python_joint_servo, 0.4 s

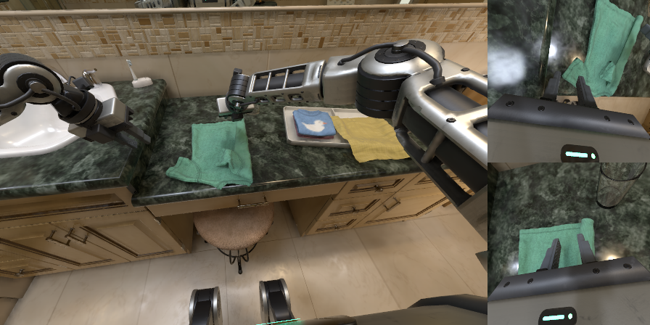R joints 95 9 -115 64 -116 44 65, 671 -19 89, 67 12 -73, 17 -98 0, 33. L joints 74 62 -68 108 -96 75 48, 487 234 138, 32 -28 -90, 1 -95 30, 31. Torso joints 317. Base. Head -6 48. Camera 118 -8 433, 67 -7 -74, -10 -99 0
right.servo_j([1.651, 0.149, -2.000, 1.117, -2.021, 0.762, 1.142])
right.gripper.move(0.033)
left.servo_j([1.290, 1.080, -1.182, 1.883, -1.678, 1.300, 0.831])
left.gripper.move(0.031)
torso.move(0.317)
base.move(0.000, 0.000, 0.000)
head.move(-0.104, 0.836)

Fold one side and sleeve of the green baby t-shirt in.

right.servo_j([1.565, 0.122, -2.006, 0.925, -2.093, 0.592, 1.076])
